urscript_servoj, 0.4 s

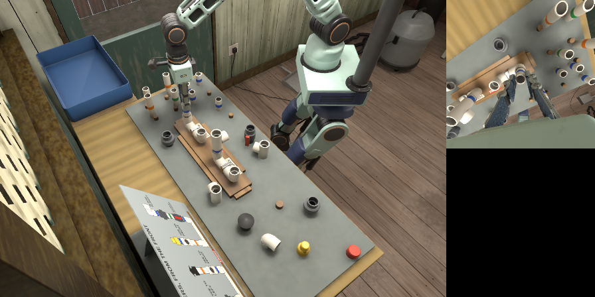R joints -24 34 -4 91 3 55 -1, 527 200 155, 0 0 -100, 36 -93 0, 25. Torso joints 415. Base. Camera 362 1001 926, 3 -61 -79, -100 -3 -1
servoj([-0.4266, 0.5972, -0.0649, 1.5895, 0.0482, 0.9573, -0.0187])
rq_move(209)
set_torso([0.415])
set_base([0.000, 0.000, 0.0000])

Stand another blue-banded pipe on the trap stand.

servoj([-0.4252, 0.6230, -0.0627, 1.5959, 0.0492, 0.9252, -0.0195])
rq_move(255)
